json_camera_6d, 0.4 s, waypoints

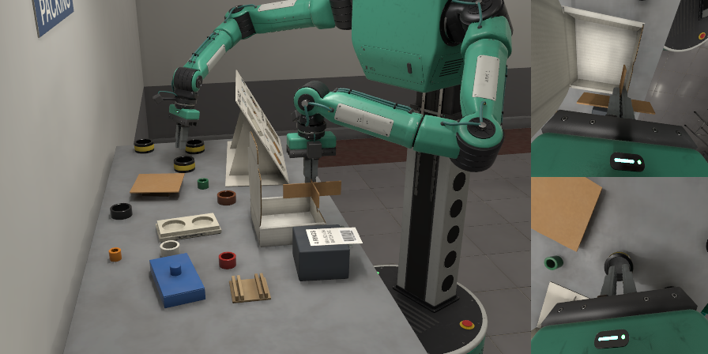R -271 -102 1872, -14 96 25, -62 -29 73, 12. L 109 12 1429, 1 93 37, 99 -6 13, 2. Base. Camera 1494, -2 -93 -38
{"right": {"position": [-0.271, -0.102, 1.872], "rotation": [-0.769, 0.055, -0.636, -0.623, -0.287, 0.728], "gripper": 0.012}, "left": {"position": [0.109, 0.012, 1.429], "rotation": [-0.139, -0.369, 0.919, 0.990, -0.061, 0.126], "gripper": 0.002}, "base": [0.000, 0.000, 0.000]}

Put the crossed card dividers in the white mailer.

{"right": {"position": [-0.271, -0.103, 1.872], "rotation": [-0.769, 0.053, -0.637, -0.623, -0.287, 0.728], "gripper": 0.012}, "left": {"position": [0.057, 0.037, 1.489], "rotation": [-0.148, -0.374, 0.916, 0.989, -0.062, 0.134], "gripper": 0.000}, "base": [0.000, 0.000, 0.000]}
